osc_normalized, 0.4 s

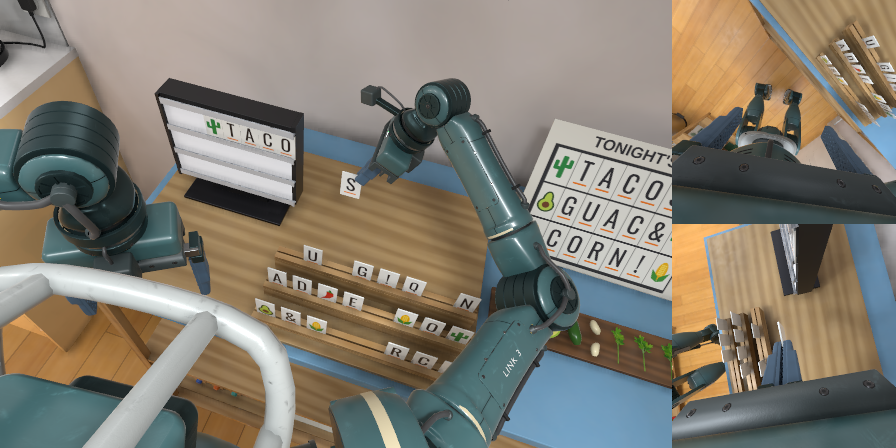R 526 -339 254, 23 39 -89, 85 -52 -1, 1. L 289 -7 380, 0 0 -100, 0 -100 0, 110. Base. Camera 15 -125 832, 57 -19 -80, -24 -97 7

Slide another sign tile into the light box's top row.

[0.414, 0.213, 0.066, 0.000, 0.000, 0.000, 1.00, 0.000, 0.000, 0.000, 0.000, 0.000, 0.000, -1.00, 0.000, 0.000, 0.000]
